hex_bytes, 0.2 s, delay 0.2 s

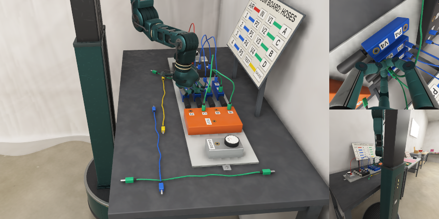R 122 588 1056, 41 80 45, 66 -60 46, 1, tips 0 -1 145, 11 6 150, -12 7 150. Base. Camera 647, 0 54 84, 100 0 0

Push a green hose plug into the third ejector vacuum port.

80F820798800800800FFF80074287F98D8E795A6668E795A800800800
